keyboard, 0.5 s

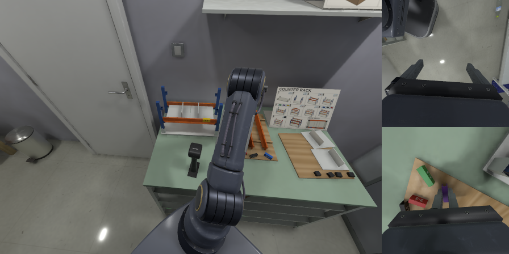R 254 720 520, 0 100 0, -46 0 89, 13. L -396 490 -307, 0 100 0, -43 0 -91, 110. Base. Head -45 48. Camera 742, 0 75 67, 100 0 0

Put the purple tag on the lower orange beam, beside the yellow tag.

R> a1 r13 w1 x13
